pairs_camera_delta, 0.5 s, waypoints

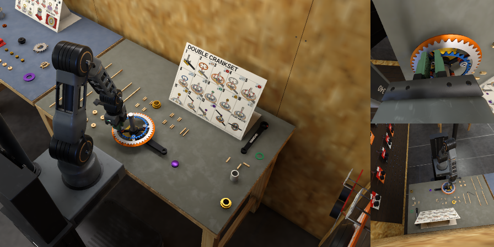R -299 8 1540, 0 63 78, 36 -73 59, 14. Base. Camera 1273, 0 -63 -78

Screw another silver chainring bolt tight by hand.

position x=+1 y=+11 z=-8 rotation rx=+0.0 ry=-32.3 rz=-39.9 | base forward=+0 left=+0 turn_left=+0.0
